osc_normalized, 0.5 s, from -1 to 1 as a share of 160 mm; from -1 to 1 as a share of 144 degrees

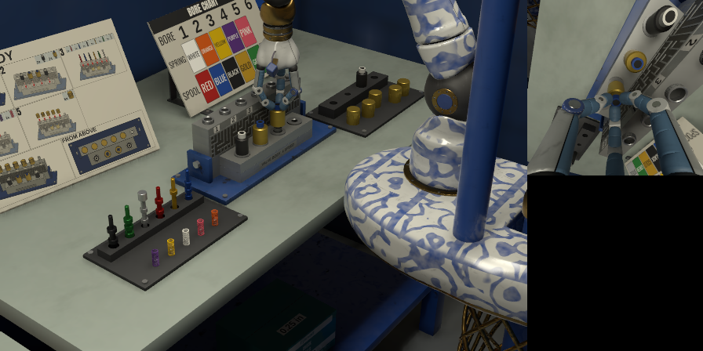R 469 -20 127, 0 -1 -100, 100 0 0, 11, tips 0 -12 146, 13 8 146, -11 6 146. Base. Camera -531 1280 938, 54 -67 -52, -78 -62 -1

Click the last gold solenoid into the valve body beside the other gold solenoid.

[-0.003, -0.003, -0.075, 0.000, 0.000, 0.000, 1.00, 0.006, 0.008, 0.000, 0.000, -0.008, -0.001, 0.000, 0.000, 0.000, 0.000, 0.000, 0.000]
